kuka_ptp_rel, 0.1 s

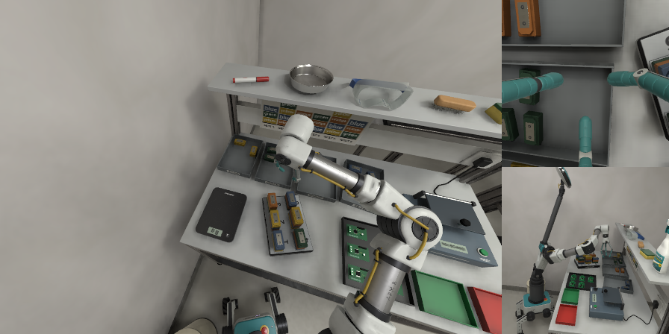R joints 143 41 -100 95 105 -105 -73, 685 -259 115, 14 -17 -98, -55 81 -22, 55, tips 0 -34 199, 30 17 200, -30 17 200. Torso joints 142. Base. Camera 312 -19 738, 56 -9 -82, -16 -99 0

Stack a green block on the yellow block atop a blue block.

PTP_REL {A1 -1.97, A2 -1.20, A3 -0.48, A4 -3.45, A5 -2.36, A6 2.37, A7 -7.51}
GRIP(55.2)
